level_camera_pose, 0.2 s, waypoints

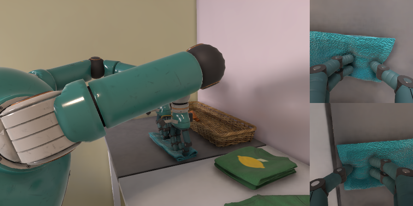R 75 378 789, 0 100 1, -37 -1 93, 31, tips 0 -25 145, 12 23 146, -12 23 146. L 18 378 944, 1 100 0, -39 0 92, 30, tips 0 25 145, 12 -22 146, -12 -22 146. Base. Camera 1181, -1 24 97, 100 6 0
R519595447500600501463499593031t500500500i500500500m500500500 L505595486501600500461500592030t500500500i500500500m500500500 B500500500

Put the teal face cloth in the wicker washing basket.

R518596448499600500463500593023t500504501i500495500m500496501 L505596486500600500460500592022t500496500i500504500m500505500
